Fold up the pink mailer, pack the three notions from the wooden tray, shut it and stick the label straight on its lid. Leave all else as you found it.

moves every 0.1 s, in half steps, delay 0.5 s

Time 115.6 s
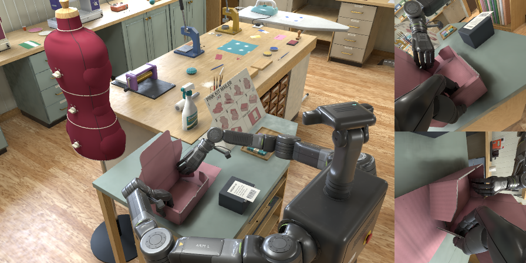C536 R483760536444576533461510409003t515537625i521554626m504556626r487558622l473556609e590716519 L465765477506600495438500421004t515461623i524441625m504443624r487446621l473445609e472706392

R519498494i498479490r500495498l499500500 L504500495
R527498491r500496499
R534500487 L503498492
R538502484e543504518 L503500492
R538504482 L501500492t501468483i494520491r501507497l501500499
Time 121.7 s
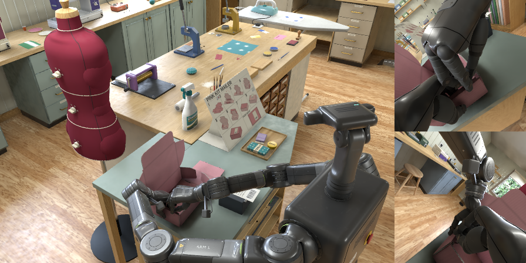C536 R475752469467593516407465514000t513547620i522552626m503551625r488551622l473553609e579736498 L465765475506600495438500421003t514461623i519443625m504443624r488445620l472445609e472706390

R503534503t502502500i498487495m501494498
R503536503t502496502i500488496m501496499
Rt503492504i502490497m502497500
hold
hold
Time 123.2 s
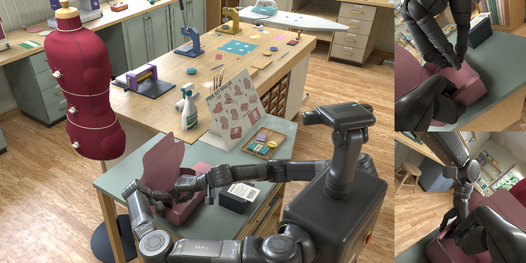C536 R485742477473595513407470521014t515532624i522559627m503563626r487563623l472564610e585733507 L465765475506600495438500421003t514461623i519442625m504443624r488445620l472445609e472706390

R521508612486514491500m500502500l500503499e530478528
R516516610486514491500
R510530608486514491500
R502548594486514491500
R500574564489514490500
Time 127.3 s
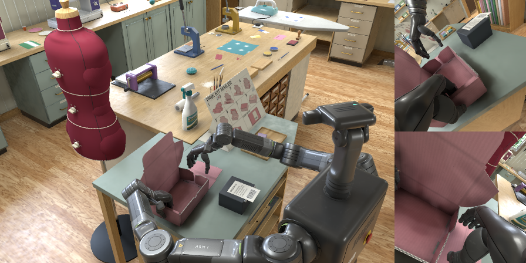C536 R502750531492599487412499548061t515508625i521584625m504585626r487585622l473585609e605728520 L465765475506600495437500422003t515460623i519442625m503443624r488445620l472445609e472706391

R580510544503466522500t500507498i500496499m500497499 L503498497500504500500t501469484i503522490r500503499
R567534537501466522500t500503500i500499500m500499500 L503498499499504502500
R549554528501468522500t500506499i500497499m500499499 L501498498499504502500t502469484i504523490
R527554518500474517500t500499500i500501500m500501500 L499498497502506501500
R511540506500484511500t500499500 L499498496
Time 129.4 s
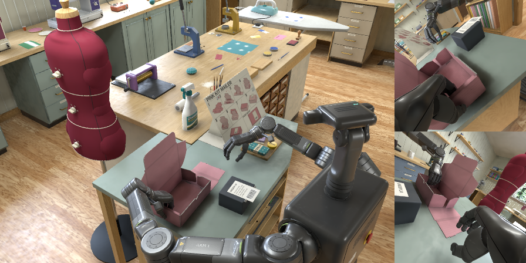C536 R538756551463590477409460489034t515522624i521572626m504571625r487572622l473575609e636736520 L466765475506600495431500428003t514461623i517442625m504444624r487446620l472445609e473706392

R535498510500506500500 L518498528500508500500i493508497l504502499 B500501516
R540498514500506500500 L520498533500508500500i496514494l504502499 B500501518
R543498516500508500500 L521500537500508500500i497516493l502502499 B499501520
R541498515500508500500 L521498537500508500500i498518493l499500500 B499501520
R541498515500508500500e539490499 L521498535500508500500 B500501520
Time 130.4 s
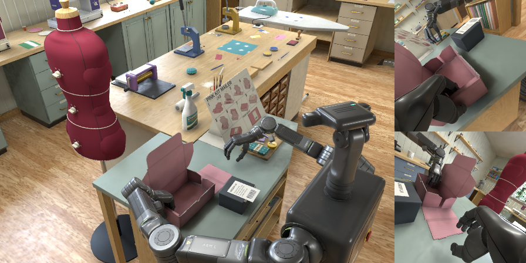C536 R538756551463590476409460489034t515522624i521572626m504571625r487572622l473575609e638734522 L466765475506600494430500429004t515461623i523442626m503443624r487445620l474445609e479707396

hold
R501498498500500500500
hold
R501496496
hold
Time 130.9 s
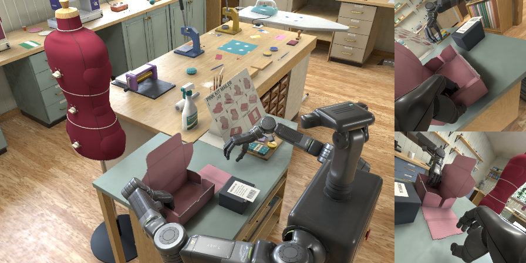C536 R538756551463590476409460489034t515522624i521572626m504571625r487572622l473575609e639733523 L466765475506600494431500428004t515461623i523442626m503443624r488445620l474445609e481707397

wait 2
R501496498 L501496498t503468484i497518492l499500500
hold
Re501508504 Le495506496
R501496496e502514507 L501496496e490512492
Re501516509 Le488516491
R499492497e501516509 Le488514493
Re500520511 Le486518493
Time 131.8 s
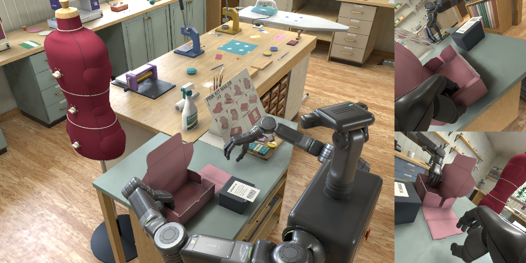C536 R538756551463590476409460489034t515522624i521572626m504571625r487572622l473575609e639733523 L466765475506600494430500428004t515461624i524442626m503443624r488445620l473445609e481707397

R501494498e502522511 L501496498e484520492
Re502524513 L501494498e484522492
Re502526513 Le482524491
Re502526513 Le481524493
Re499528515 Le483526494
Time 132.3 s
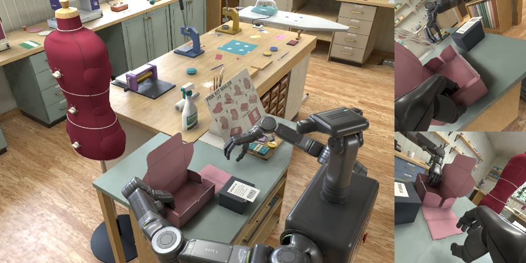C536 R538756551463590476409460489034t515522624i521572626m504571625r487572622l473575609e640737525 L466765475505600494430500428004t515461624i524442626m503443624r488445620l473445609e478711394

Re499526515 Li496519491l500501500e483526494
Re499526515 Le482526496
Re497528514 Le482528496
Re497528514 Le484526498
R501498496e497526514 L501498498e484524498
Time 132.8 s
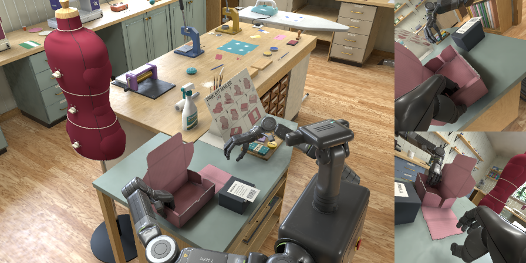C536 R538756551463590476409460489034t515522624i521572626m504571625r487572622l473575609e640744529 L466765475505600494430500428004t515461624i524442626m503443624r488445620l473445609e473718392

Re496522511 Le485524499
Re494520511 Le489522500
Re495516509 L501498498e491516501
R501500496e495514507 Le493514502
R499500497e496510505 L499500497i500520491
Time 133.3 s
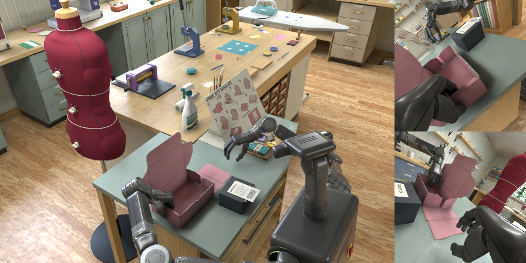C536 R538756551463590477409460489034t515522624i521572626m504571625r487572622l473575609e640751533 L466765475505600494430500428003t514461624i519442625m503443624r488445620l473446609e468725390

R501500498e497506503
hold
Lt503468483i504521490
hold
hold
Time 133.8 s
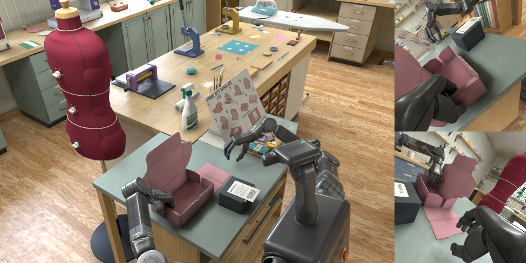C536 R538756551463590476409460489034t515522624i521572626m504571625r487572622l473575609e639755535 L466765475505600494430500428003t514461624i519442625m503443624r488445620l473446609e465729390

L499502496508506495500
L496504492519510490500
L492504487527508484500
L492502482532504477500
L490504481535500474500t501470484
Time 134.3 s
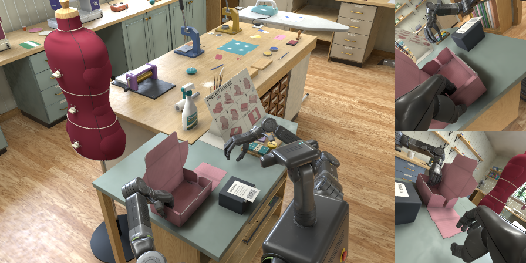C536 R538756551463590476409460489034t515522624i521572626m504571625r487572622l473575609e639755535 L466765475505600494430500428003t515461624i518442625m503444623r488446620l473446609e465729390

L489506483536500477500
L490506486533500478500e505542468
L494506487528500480500t500471485e506536477
L495506490522500487500e507530486
L498506493514500490500e505522493
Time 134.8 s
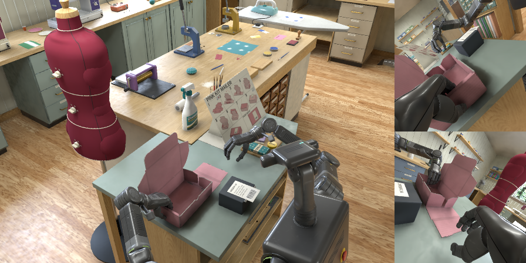C536 R538756551463590476409460489034t515522624i521572626m504571625r487572622l473575609e639755535 L465765473520597515428525435003t516459623i518440625m503443624r488446620l473446609e465740382

L499504496506500494500
hold
hold
Lt499472485r500503499
hold
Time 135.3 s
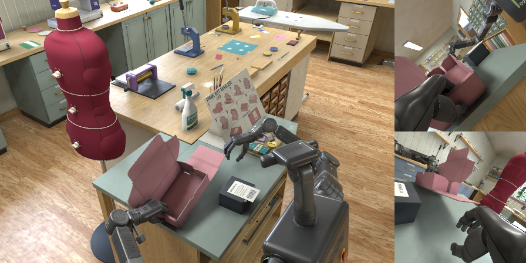C536 R538756551463590476409460489034t515522624i521572626m504571625r487572622l473575609e639755535 L463766471535585539435552445003t516459623i518440625m503443624r488445620l473446609e466748376

Re509480503
Re519460505
R499496497e521454506
Re518458504
Re514464503 Lt498472485i501524489r501504498
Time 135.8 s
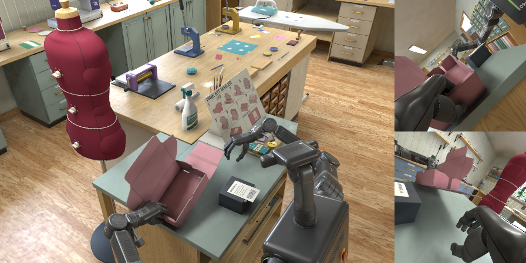C536 R538756551463590476409460489034t515522624i521572626m504571625r487572622l473575609e639755535 L463766471537584541436554446003t516459623i518440625m503443624r487445620l473446609e466749376

Re512468502
hold
Lt497472486i498521491l502500500
R501498496 L503502499m501509495l500500499
hold
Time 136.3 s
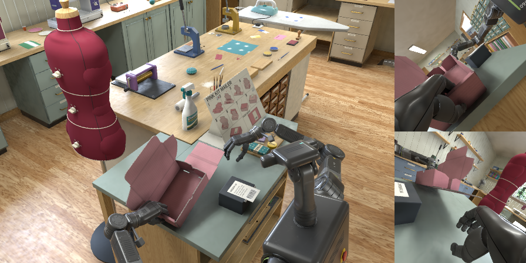C536 R538756551463590476409460489034t515522624i521572626m504571625r487572622l473575609e644744536 L463766471537584541436554446003t516459623i520440625m503443624r487445620l473446609e466748376

hold
R457520484501488504500
R416542468501476509500
R407542452505472510500 Lt496471485i496520492l503500500
R424522445507476511500e428540504
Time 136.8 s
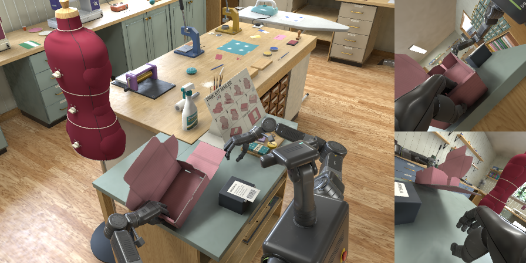C536 R538756551463590476409460489034t515522624i521572626m504571625r487572622l473575609e645742536 L463766471537584541436554445003t517460623i524440626m504443624r488445620l473446608e466749376

R438508442506478513500e440528502 L503500499496500505500
R450502450504482512500 L504500501488500509500i496520491l500499500
R469500468502488507500 L507498505481500512500
L508496507477500515500i497521490l499499500
L507498509479500516500i499522490m501510495l498499500
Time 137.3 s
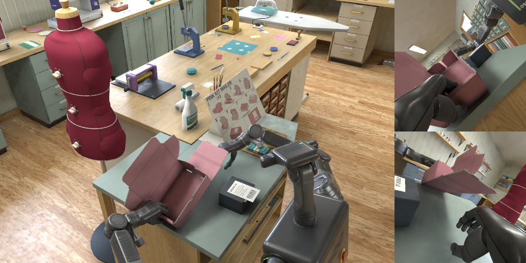C536 R520764542462588471416454471034t515522624i521572626m504571625r487572622l473575609e627755539 L463766471537584540436555446003t516460623i524441626m504443624r488445620l475445608e466749376

L506498506483500513500
Li502523489
Li500522490
L503500499
Li497519492
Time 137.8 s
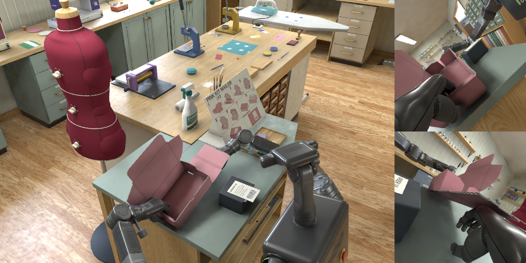C536 R513765535460586469421450463034t515522624i521572626m504571625r487572622l473575609e620758539 L464766473527592527431538438003t513460623i517441625m504443623r488445620l474444608e465743380

Lt499476489i496514494m500507497r500503499
Lt500491497i498504499m500502499r500502499
L501500498t501500500i501499500m500499500r500501500
Lt501501500i501498500m500499500r500499500l500498500
Lt500501500i501498500m500498500r500498500l500497500
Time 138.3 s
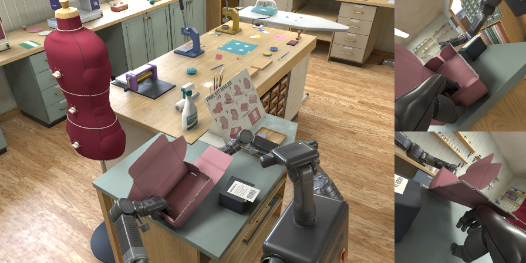C536 R513765535460586469421450463034t515522624i521572626m504571625r487572622l473575609e620758539 L464766473525594523430534437003t514462624i525443625m505443623r488444620l473443608e465741381

Lt500502500i501498500m500498500r500498499l500497500
Lt500507500i501494500m500494500r500495500l500493500
Lt500508500i499494500m500493501r500493501l500493501
Lt501506500i497496500r500494501l500494501
Li497499500m499498501r500496501
L501492496l500498500
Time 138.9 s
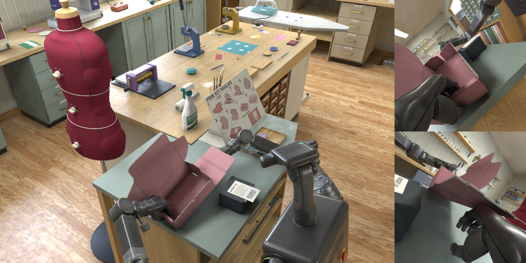C536 R513765535460586469421450463034t515522624i521572626m504571625r487572622l473575609e620758539 L464766473524594523430533437009t514464624i525440625m505441624r487442621l473440608e465741381

L495470490
L487446483500498500500t500502500i499498500m500498500r500497500l500497500
L486436480497490501500e494460487
L489436483493482502500r500498500
L504442495493478502500
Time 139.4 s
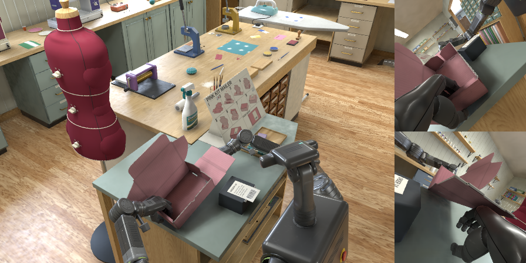C536 R513765535460586469421450463034t515522624i521572626m504571625r487572622l473575609e620758539 L464766473524594523430533437023t515472624i522434625m504434625r487435622l473433609e465741380

L519450511496478501500
L535468527496478501500
L544488537493476502500
L543514539493478502500
L538532537496478501500
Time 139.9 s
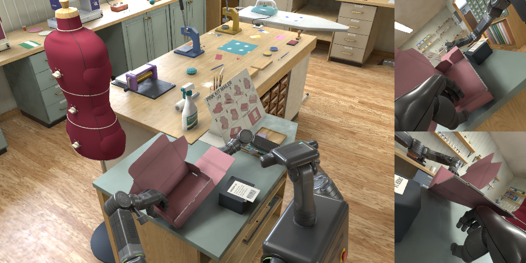C536 R513765535460586469421450463034t515522624i521572626m504571625r487572622l473575609e620758539 L462750470521595522437530428026t515473624i521432625m504432625r487432622l472430609e464732376

L534542536496478501500e500502506
L531538532495478502500
L519522518
L508506503500496500500
R501498498502500501500
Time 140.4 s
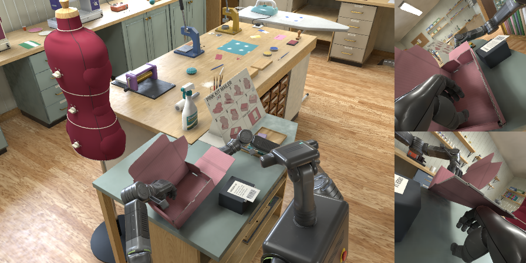C536 R513765535460586469421450463034t515522624i521572626m504571625r487572622l473575609e620758539 L472750479516597520454525415026t515473624i521432625m504432625r487432622l472430609e464730377

hold
hold
hold
L509514503500506500500
R502496494 L517530506500512500500
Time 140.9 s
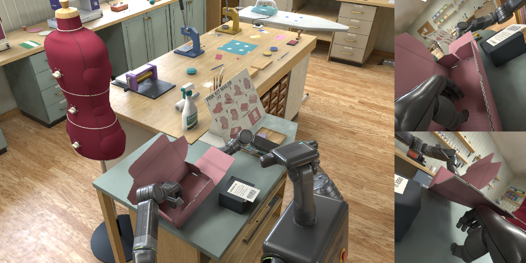C536 R513765535460586470422450463034t515522624i521572626m504571625r487572622l473575609e620758539 L476756484513597519463522410026t515473624i521432625m504432625r487432622l472430609e464730378

R512498485499504502500 L518534509496510505500
R523498477501508503500 L512526509489502513500
R530496470503508503500 L514522509483500517500
R530496470503508503500 L512522509480500520500
R527498472501508503500 L508526507477500522500
R525496473501508503500 L507528505478500520500e508470541
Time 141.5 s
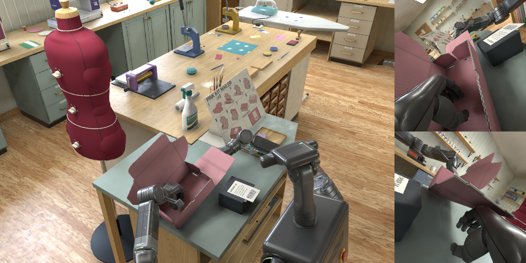C536 R513765535459586470421450463034t515522624i521572626m504571625r487572622l473575609e622758538 L478761485514598517458522412026t515473624i521432625m504432625r487432622l472430609e464732381

R515496482m500502501 L505526504481500517500i500497501
L504520501486500514500
L501516498
R499498497m500502500 L498518495i500494502
L496518492497500501500i501493503
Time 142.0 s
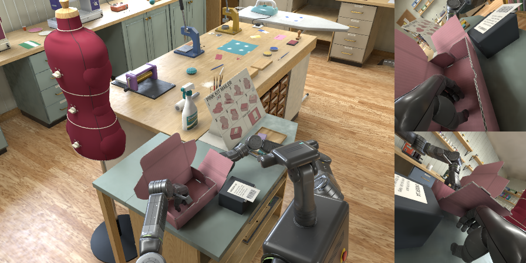C536 R521765528455586475420449469033t515522624i521572626m504570625r487572622l473575609e636755537 L480767487497600501456499410025t515473624i521434625m504432625r487432622l472430609e465725390

Li501492503m500500501
Li501491503
Li501490502
Li501489503
Rm499500499 Li501488503
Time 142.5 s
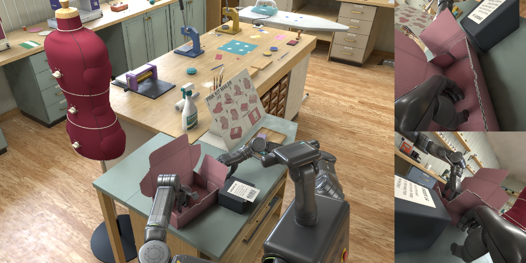C536 R522765526454585475420448470035t515522624i521571626m504572626r487572622l473575609e637754536 L481768488489599494456490411024t515474624i521437624m504432625r487432622l472430609e466723394

hold
Li500487502
Li500487502
Li500486502
Rm501501501
Li501485502
R495494492504496499500t500498501i500502500m501503501r500502500l500502500 Lm500500499
R490486480511486498500t500498500 Li501484503
R488480474516476497500t500496500i500504500m500506500r500504500l500504500
R482478481517470500500 Li501483503
R478480486517468500500t500496500i500504500m500506499r500504500l500503500
R474482484517470500500t500496500i500503500m501505499r500503500l500503500
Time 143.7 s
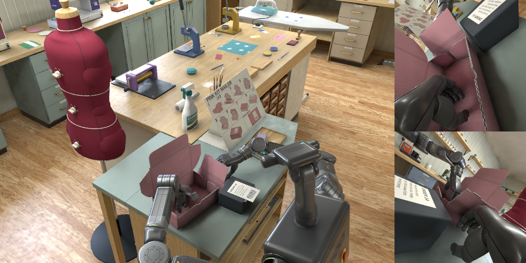C536 R522765526454586476420448469035t515522624i521572626m504572625r487572622l473575609e636754537 L481768488489599494456490411025t515474624i521435624m504432626r487432622l472430609e466723393

R476474485517476500500t500495500i500504500m501507500r500504500l500504500 Li501482503m500500501
R478458486518482498500t500496500i500504500m501507500r500504500l500504500
R478454484514490497500t500496500i500504500m500512501r500504500l500503500
R477468477510496495500m500513501 Li500480502
R477484475506500494500i500505500m499512501 Li500479502
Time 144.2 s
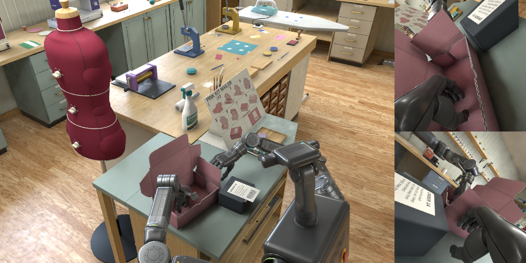C536 R518760522461589478430455444045t515517624i521577626m504577625r487577622l473579609e621756539 L481768488489599494456490411025t515474624i521435625m504432625r487432622l472430609e466723393

R477500475504502495500i500508500
R477512475503502497500i500511500m499509501e483496500 Li501478502
R480520480503500497500i500513501
R480522480505500493500t500502500i500505501m500497500r500498500l500499500
R478522477507502492500i500498500 Li501479501
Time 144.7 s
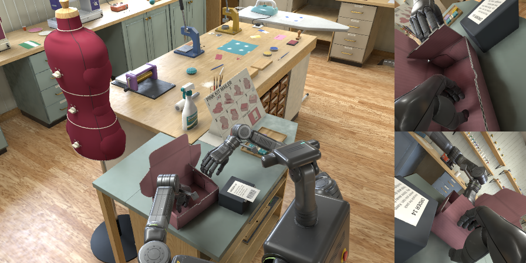C536 R513752519466593486436466431051t515512624i521575625m505580624r487583622l473584609e609752541 L481768488489599494456490411025t515474624i521435625m504432626r487432622l472430609e466723393

R482516481507504492500t500501500m500495500r500499500
R491506490m500495500
Rm500495500
Rt500503500i500498500m501500500
R500502500t501508499i500495500m501500500
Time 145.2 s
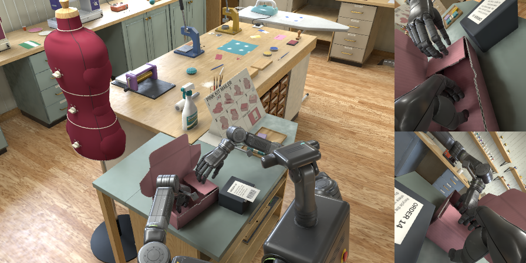C536 R507755513470595489434471430059t515512624i521584625m504588625r487582622l473584609e603751541 L481768487489599494456490411026t515474624i521433625m504432626r487432622l472430609e466723393

R496506501503500497500t501500500i500500501m500499500r500497500l500497500
R487512500510502489500t500507500i500495500m499496500 Li500479503
R485516501512502485500t500504500i500496500r500494500l500494500
R489516500508502484500t500505500m500497500
R495516502504502482500t500505500i500495500m500497500r500495500l499495500
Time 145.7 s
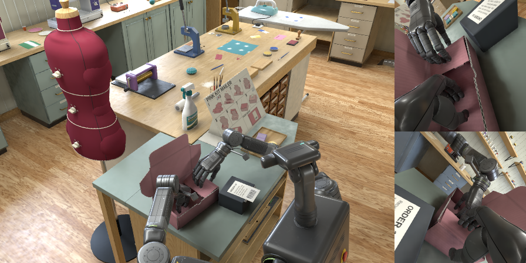C536 R506756511472596492433474431053t515514624i521581625m504583625r487581622l473583609e601751541 L481768487489599494456490411026t515474624i521433624m504432626r487432622l472430609e466723393

R497516503502502482500t500506499m500497500
R499516504500502481500t500506499m500497500r500497500l500497500
R499516502498500482500t500506499i500496500m500497500r500497500l500497500
R499514502497500486500 Li501478501
R501512504496500488500t500505500i500496500m500498500r500497500l500498500
